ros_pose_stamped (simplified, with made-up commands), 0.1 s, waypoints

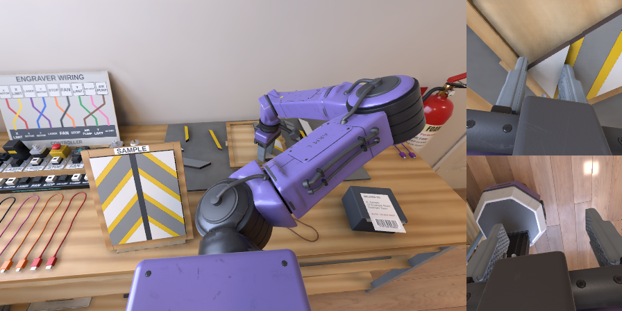R 377 -312 146, 0 0 -100, 0 -100 0, 94. L 214 631 41, 1 0 -100, 70 72 0, 39. Base. Head 86 45. Camera 56 81 592, 5 71 -71, 100 -7 0
right_pose: {position: {x: 0.3771, y: -0.3122, z: 0.1459}, orientation: {x: 1.000, y: 0.000, z: 0.000, w: 0.000}}
right_gripper: {position: 0.0940}
left_pose: {position: {x: 0.2142, y: 0.6305, z: 0.0406}, orientation: {x: 0.375, y: 0.927, z: 0.001, w: 0.003}}
left_gripper: {position: 0.0391}
base: {forward: 0.0000, left: 0.0000, turn_left: 0.000}
head: {pan: 1.500, tilt: 0.785}

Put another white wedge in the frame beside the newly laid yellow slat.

right_pose: {position: {x: 0.3771, y: -0.3123, z: 0.1458}, orientation: {x: 1.000, y: 0.000, z: 0.000, w: 0.000}}
left_pose: {position: {x: 0.2183, y: 0.6284, z: 0.0371}, orientation: {x: 0.380, y: 0.925, z: 0.000, w: 0.000}}
left_gripper: {position: 0.0366}
base: {forward: -0.0001, left: 0.0000, turn_left: 0.000}
head: {pan: 1.493, tilt: 0.786}
